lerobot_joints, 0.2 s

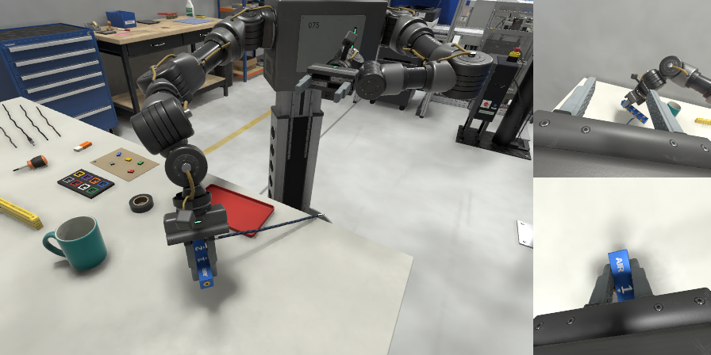R joints 70 44 -59 58 -70 -21 -95, 700 -458 76, 42 4 -91, 10 -100 0, 24. L joints 83 1 -99 116 30 -72 -117, 509 -186 346, 76 -65 -4, -65 -76 0, 75. Torso joints 774. Camera 1089 -442 560, -79 21 -57, 23 97 3
{"right_j1.pos": 70.1, "right_j2.pos": 43.9, "right_j3.pos": -58.8, "right_j4.pos": 57.6, "right_j5.pos": -69.8, "right_j6.pos": -21.4, "right_j7.pos": -94.6, "right_grip.pos": 22, "left_j1.pos": 83.0, "left_j2.pos": 1.1, "left_j3.pos": -98.8, "left_j4.pos": 115.6, "left_j5.pos": 30.3, "left_j6.pos": -72.5, "left_j7.pos": -117.1, "left_grip.pos": 68, "t1.pos": 774.4}

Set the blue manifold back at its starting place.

{"right_j1.pos": 68.2, "right_j2.pos": 47.4, "right_j3.pos": -58.7, "right_j4.pos": 56.0, "right_j5.pos": -67.5, "right_j6.pos": -19.7, "right_j7.pos": -96.6, "right_grip.pos": 0, "left_j1.pos": 83.2, "left_j2.pos": 1.1, "left_j3.pos": -99.0, "left_j4.pos": 115.7, "left_j5.pos": 30.6, "left_j6.pos": -72.5, "left_j7.pos": -117.2, "left_grip.pos": 68, "t1.pos": 774.5}
